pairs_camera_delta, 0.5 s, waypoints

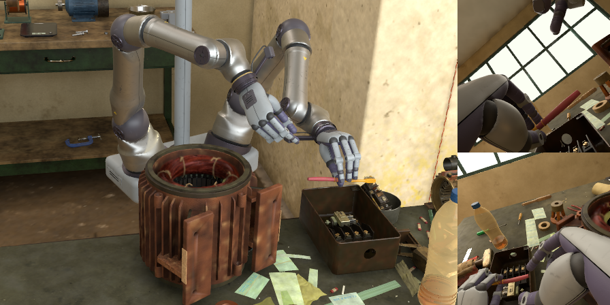R 148 -43 1546, 70 62 36, -10 58 -81, 14, tips 16 26 137, 25 76 138, 6 36 98, -11 30 88. L 272 61 1567, 18 91 -37, -19 40 90, 9, tips 17 -39 137, 23 -63 139, 5 -64 138, -13 -61 134. Camera 885, 4 -90 -44

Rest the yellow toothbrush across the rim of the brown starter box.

R: position x=+0 y=+0 z=+0 rotation rx=+0.3 ry=+0.2 rz=+0.4 grip=-1 thumb thumb_x=+0 thumb_y=+0 thumb_z=+0 index index_x=+0 index_y=+0 index_z=+0 middle middle_x=+0 middle_y=+0 middle_z=+0 ring ring_x=+0 ring_y=+0 ring_z=+0 | L: position x=+1 y=+36 z=+17 rotation rx=+1.1 ry=+1.4 rz=-4.7 grip=-9 thumb thumb_x=+0 thumb_y=-11 thumb_z=-3 index index_x=+0 index_y=+6 index_z=-2 middle middle_x=+0 middle_y=+2 middle_z=+0 ring ring_x=+1 ring_y=+1 ring_z=+0
